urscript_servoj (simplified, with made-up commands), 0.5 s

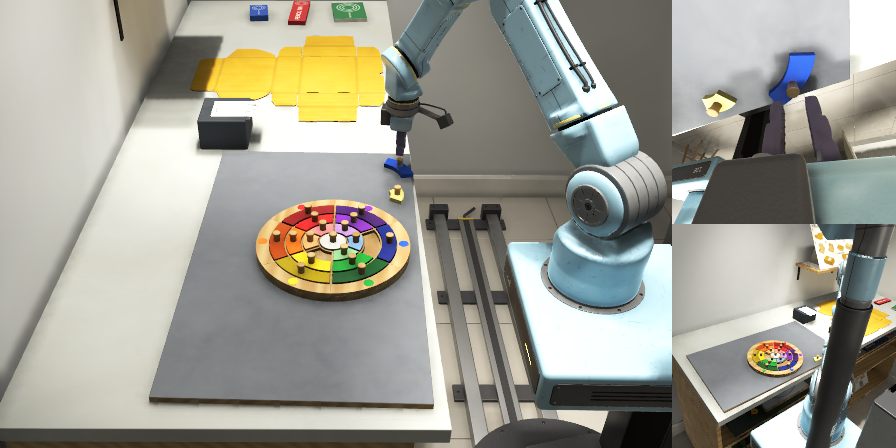R joints 54 41 0 105 -9 39 -55, 359 -410 71, 0 0 -100, -17 -98 0, 21. Torso joints 520. Base. Camera 468 958 859, 2 -81 -58, -100 -2 0
servoj([0.9376, 0.7192, -0.0055, 1.8354, -0.1602, 0.6823, -0.9559])
rq_move(180)
set_torso([0.520])
set_base([0.000, 0.000, 0.0000])

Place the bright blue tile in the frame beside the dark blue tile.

servoj([0.9344, 0.7454, -0.0100, 1.8375, -0.1531, 0.6436, -0.9430])
